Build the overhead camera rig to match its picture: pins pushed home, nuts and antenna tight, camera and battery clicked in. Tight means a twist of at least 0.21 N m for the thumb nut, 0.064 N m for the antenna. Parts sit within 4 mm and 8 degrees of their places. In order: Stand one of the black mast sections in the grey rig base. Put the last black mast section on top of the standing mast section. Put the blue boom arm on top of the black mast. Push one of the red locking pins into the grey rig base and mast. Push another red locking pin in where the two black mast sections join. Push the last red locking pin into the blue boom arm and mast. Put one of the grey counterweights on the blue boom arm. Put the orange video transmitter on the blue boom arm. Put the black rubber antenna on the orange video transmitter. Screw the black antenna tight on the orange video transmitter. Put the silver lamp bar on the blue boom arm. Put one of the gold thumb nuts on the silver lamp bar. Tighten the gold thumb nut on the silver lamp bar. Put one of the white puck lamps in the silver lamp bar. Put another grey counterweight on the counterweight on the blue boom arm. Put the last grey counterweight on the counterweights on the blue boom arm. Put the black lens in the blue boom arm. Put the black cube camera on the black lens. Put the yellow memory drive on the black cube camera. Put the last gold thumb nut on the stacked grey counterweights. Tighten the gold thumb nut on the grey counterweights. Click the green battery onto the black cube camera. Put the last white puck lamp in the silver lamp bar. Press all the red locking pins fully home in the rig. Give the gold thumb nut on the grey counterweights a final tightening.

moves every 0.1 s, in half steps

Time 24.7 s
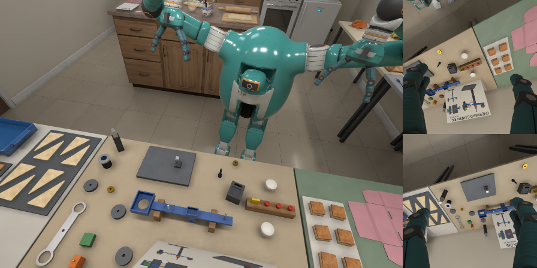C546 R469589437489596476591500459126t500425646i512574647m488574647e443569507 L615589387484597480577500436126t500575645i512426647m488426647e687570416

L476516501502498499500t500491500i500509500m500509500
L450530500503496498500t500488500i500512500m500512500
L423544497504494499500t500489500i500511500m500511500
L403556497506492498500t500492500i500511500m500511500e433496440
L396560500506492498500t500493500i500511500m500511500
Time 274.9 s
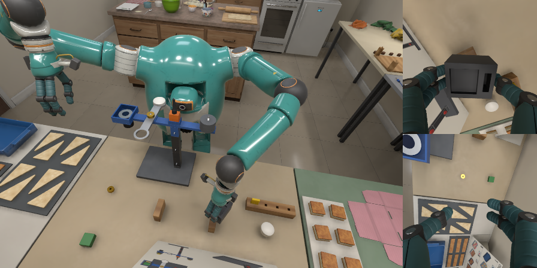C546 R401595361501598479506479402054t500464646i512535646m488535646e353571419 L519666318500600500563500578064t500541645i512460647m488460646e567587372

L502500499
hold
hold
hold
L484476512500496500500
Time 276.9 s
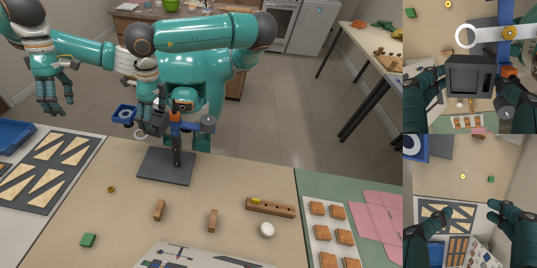C546 R401595361501598480506480402054t500464646i512535646m488535646e353571419 L463603362500600500532500595064t500541645i512460647m488460646e536549385

L403478574500486500500e416482531
L401488578500486500500e415486536
L401494578501488502500e414492539
L405500576501488502500e414498542
L415512566498488501500
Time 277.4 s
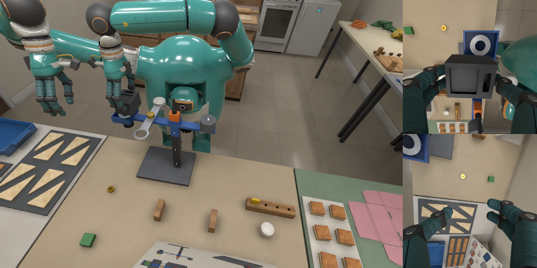C546 R401595361501598480506480402054t500464646i512535646m488535646e353571419 L436602383500600501521499598064t500541645i512460647m488460646e512546395

L427526557498490501500
L458536534
L487540512
L503526500
hold
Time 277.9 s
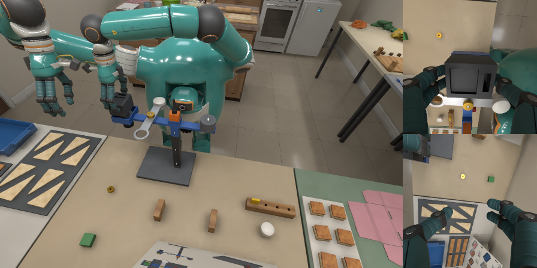C546 R401595361501598480506480402054t500464646i512535646m488535646e353571419 L429610388500600500517500598064t500541645i512460647m488460646e503549398

L500498500
hold
hold
hold
L500496497
L500494497
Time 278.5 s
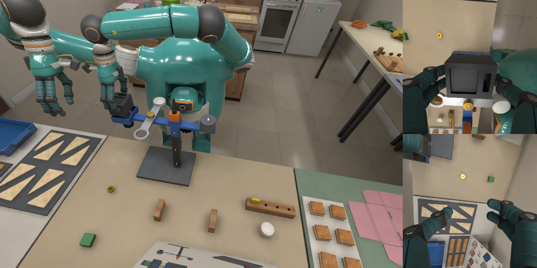C546 R401595361501598480506480402054t500464646i512535646m488535646e353571419 L429610388500600500517500598064t500541645i512460647m488460646e503549398

hold
hold
L507500502
L514504505498502501500
L510510503
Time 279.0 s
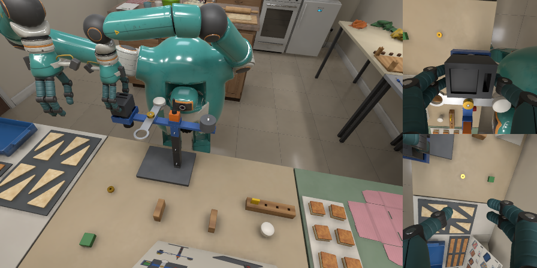C546 R401595361501598480506480402054t500464646i512535646m488535646e353571419 L430611389499600499518501598064t500541645i512460647m488460646e505549397

L503514500
L500516500
L498514501
L498516501
L500516500
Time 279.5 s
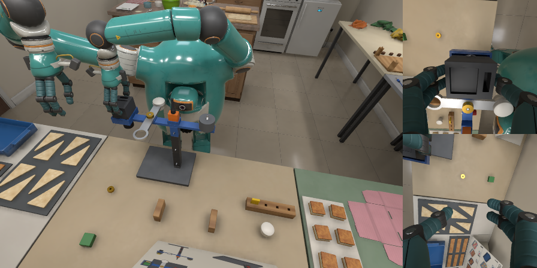C546 R401595361501598480506479402054t500464646i512535646m488535646e353571419 L429614389499600499518501598064t500541645i512460647m488460646e505550396

L502514499
hold
hold
hold
hold
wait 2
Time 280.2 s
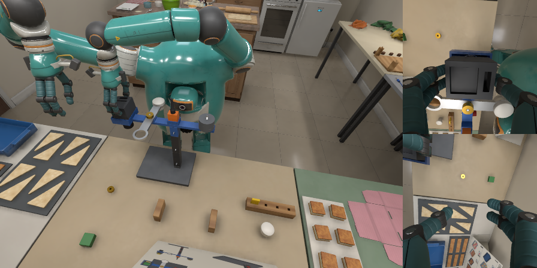C546 R401595361501598480506480402054t500464646i512535646m488535646e353571419 L429615389499600500518501598064t500541645i512460647m488460646e504550396

hold
hold
hold
hold
hold
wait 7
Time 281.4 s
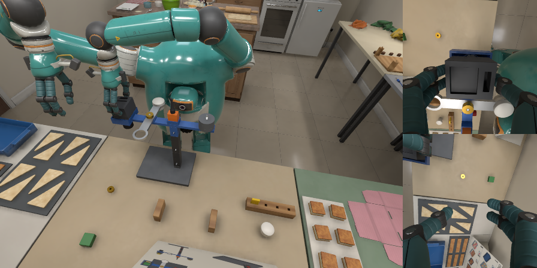C546 R401595361501598480506480402054t500464646i512535646m488535646e353571419 L429615389499600499518501598064t500541645i512460647m488460646e504550396

hold
hold
hold
hold
hold
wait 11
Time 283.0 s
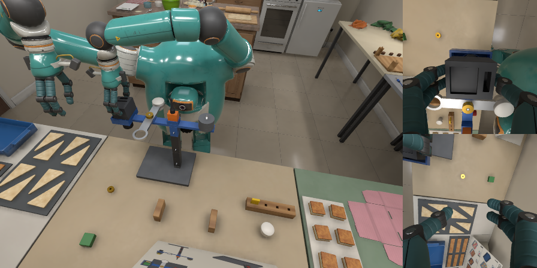C546 R401595361501598480506480402054t500464646i512535646m488535646e353571419 L429615389499600499518501598064t500541645i512460647m488460646e504550396

hold
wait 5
L504494499e504492505
L504480499e502488509
L504472499
L504472499
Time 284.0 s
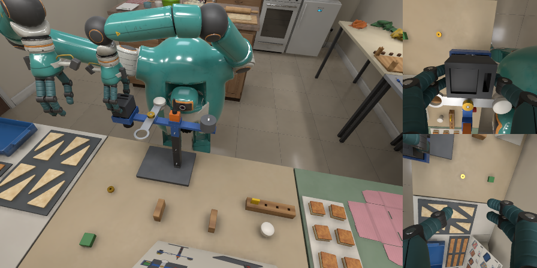C546 R401595361501598479506479402054t500464646i512535646m488535646e353571419 L430611389499600499518501598064t500541645i512460647m488460646e505548397

L504484499
L503494500
hold
hold
hold
L500500500
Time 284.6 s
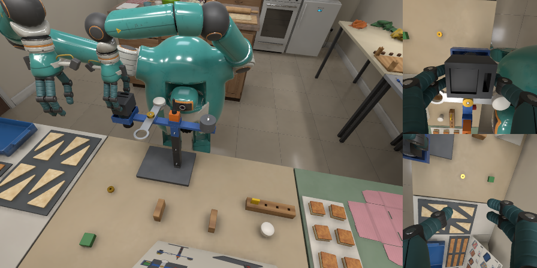C546 R401595361501598479506479402054t500464646i512535646m488535646e353571419 L431609389499600499518501598064t500541645i512460647m488460646e506548397

L499504498501500502500
L496506498
L496508498
L496508501501500502500
L498510501
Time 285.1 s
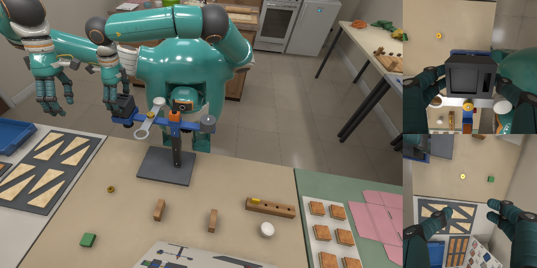C546 R401595361501598480506480402054t500464646i512535646m488535646e353571419 L430612389498600500518500598064t500541645i512460647m488460646e506549396

L500508500
L500508500
L500510500
L500510500
L500510500
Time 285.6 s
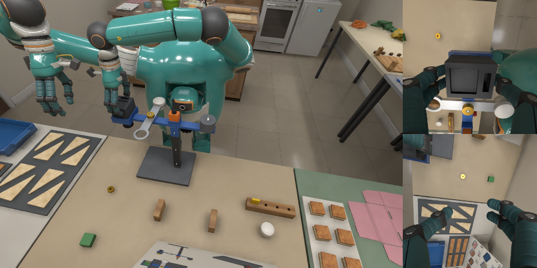C546 R401595361501598480506480402054t500464646i512535646m488535646e353571419 L430614389498600500518500598064t500541645i512460647m488460646e506550396

L500510500
L500508500
hold
L502504499
hold
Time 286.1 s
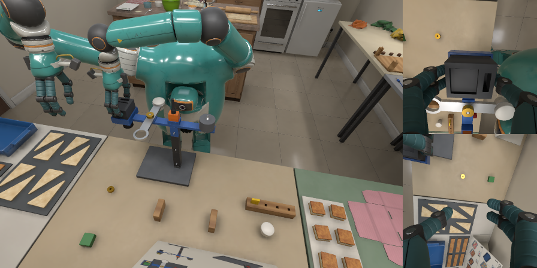C546 R401595361501598480506480402054t500464646i512535646m488535646e353571419 L430616389498600500518500598064t500541645i512460647m488460646e506550395

hold
L500502500
L500504500
L500504500
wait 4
L500504500
L498506501
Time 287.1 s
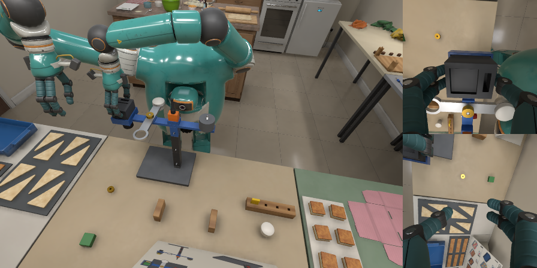C546 R401595361501598480506480402054t500464646i512535646m488535646e353571419 L429616389498600500518500598064t500541645i512460647m488460646e505551395

L500506500
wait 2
Lt500487499i500511499m500511499
L502502499t500499500i500501500m500501500
Lt500501500i500498500m500499500
L501502502t500502500i500497500m500497500
L501500502t500503500i500496500m500496500
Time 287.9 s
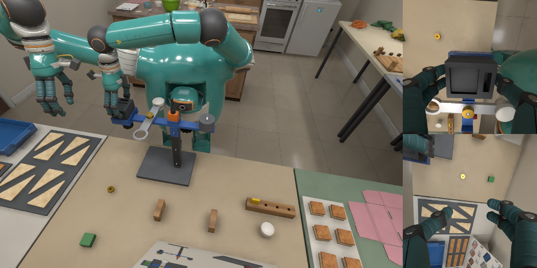C546 R401595361501598480506480402054t500464646i512535646m488535646e353571419 L429617389498600500518500598069t500544645i512458647m488458646e505551395

Lt500503500
Lm500497500
hold
Lm500499500
hold
L500484500
L499458498e501484514
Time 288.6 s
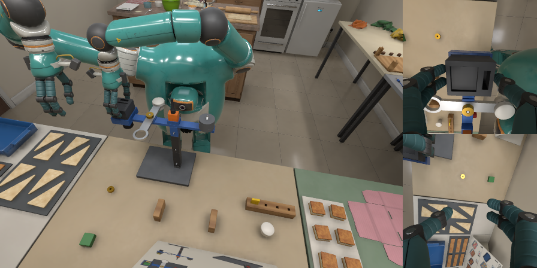C546 R401595361501598480506480402054t500464646i512535646m488535646e353571419 L429614389498600500518500598074t500546645i512455647m488455646e505550395

L499442498e499480518
L502442499e501484514
L502458499e500490510
L500480500
hold
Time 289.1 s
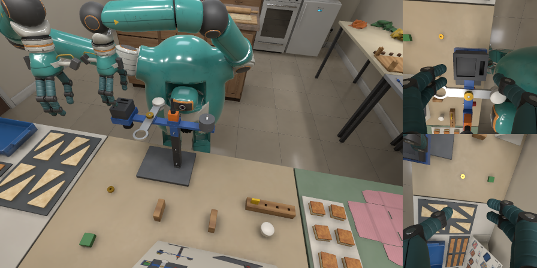C546 R401595361501598480506480402054t500464646i512535646m488535646e353571419 L429603389498600500518500598074t500546645i512455647m488455646e505547399

hold
hold
B500501500
B499504500
B499506500
hold
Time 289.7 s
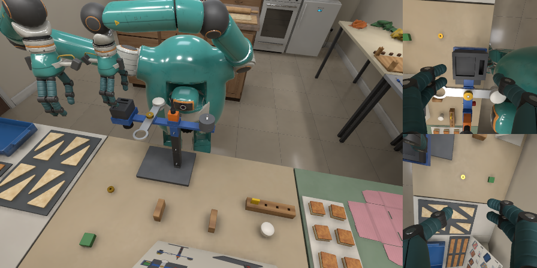C546 R402595361501598480506480402054t500464646i512535646m488535646e354571420 L431604389498600500518500598074t500546645i512455647m488455646e506547399

hold
hold
hold
hold
hold
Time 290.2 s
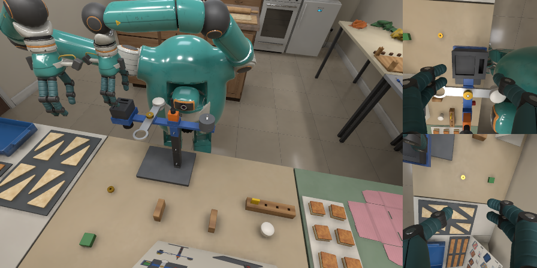C546 R402595361501598480506480402054t500464646i512535646m488535646e354571420 L431604389498600500518500598074t500546645i512455647m488455646e507547399

hold
hold
hold
L522500479t500492500i500507500m500508500
L547500455t500488500i500512500m500512500
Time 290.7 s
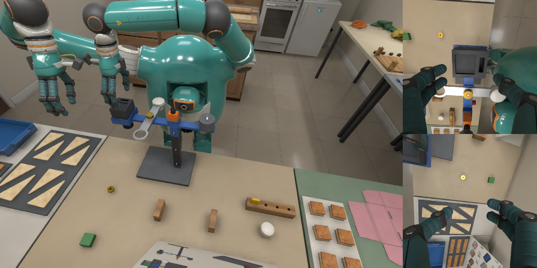C546 R402595361501598479506479402054t500464646i512535646m488535646e354571420 L432604388498600500518500598072t500545646i512456647m488456646e508547398

L569502431t500488500m500512500
L582500416t500488500i500512500m500512500e571502462
L587500410t500488500i500512500m500512500e574504465
L590500410499502498500t500488500i500513500m500512500e572508469
L591502412i500508500m500508500e566512471
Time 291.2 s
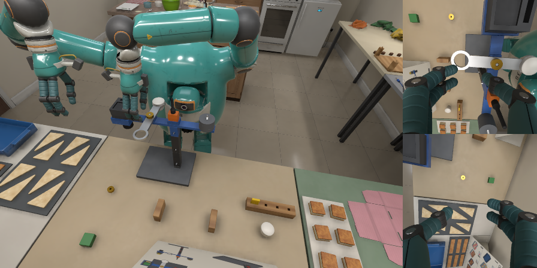C546 R402595361501598480506479402054t500464646i512535646m488535646e354571420 L454604366498600500519500598034t500526646i512475647m488475647e527548388

L591504412t500493498i500506498m500505499e564514475
L594514415t500497500i500504500m500503500e564520475
L599520422500500497500t500495499i500504499m500503499e567520480
L603532434t500488496i500510497m500509497e571522482
L603544444t500499500i500501500m500501500e576526485
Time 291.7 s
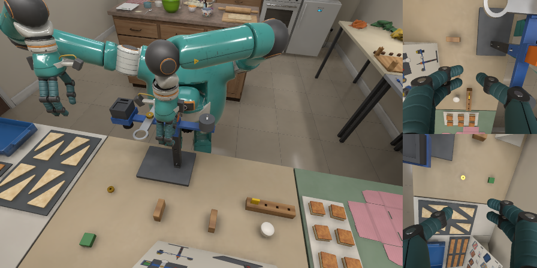C546 R402595361501598480506480402054t500464646i512535646m488535646e354571419 L481608345499600501519499598017t500516644i512483646m488482645e546553382

L604550455499502498500t500494498i500506499m500506499e580524493
L603562468t500506503i500496502m500498502e582528496
L602576479e584532499
L598578487e582530506
L595580494e577532510
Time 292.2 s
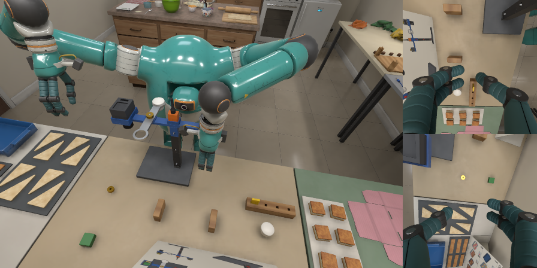C546 R403595361501598480506479402054t500464646i512535646m488535646e354571420 L508625336499600500520500598019t500518646i512483646m488483646e568561382

L596582498500502500500e574536512
L594582499e571536515
L594584499e565538517
L596586498e560540517
L596582498
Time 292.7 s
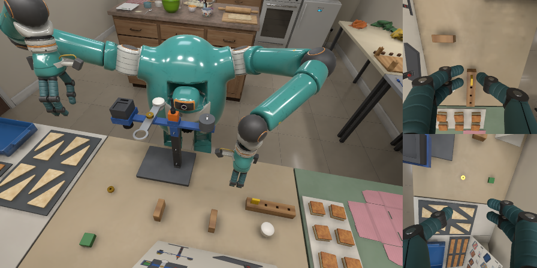C546 R402595361501598479506479402054t500464646i512535646m488535646e354571420 L534648336499600500521500598020t500519646i512482647m488483646e586571386

L594586499
L592584499499502498500
L579584499
L562582499e521536504
L534568499
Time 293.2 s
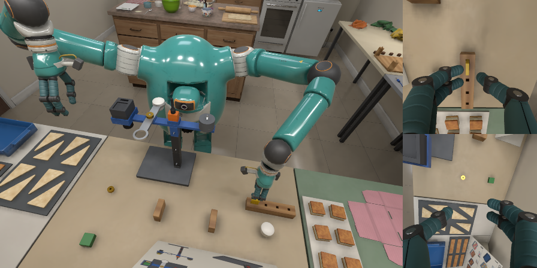C546 R403595361501598480506480402054t500464646i512535646m488535646e354571420 L557671335500600500522500598020t500519646i512482647m488483646e597582390

L510550500
L500528500
hold
hold
hold
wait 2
